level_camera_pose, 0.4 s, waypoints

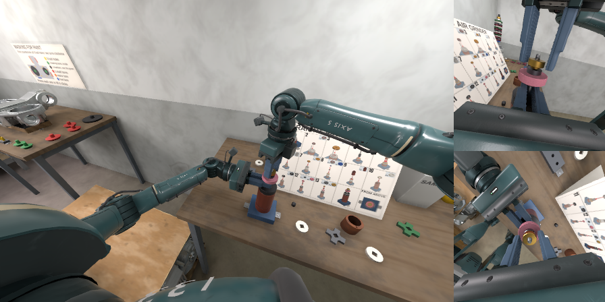R 139 332 338, 0 100 -1, 71 1 70, 34. L 138 390 338, 94 1 -35, -35 0 -94, 11. Base. Camera 557, 0 61 80, 100 0 0
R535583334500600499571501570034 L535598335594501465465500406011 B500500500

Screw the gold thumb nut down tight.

R535583334500600499494501600034 L535598335594501465465500406000
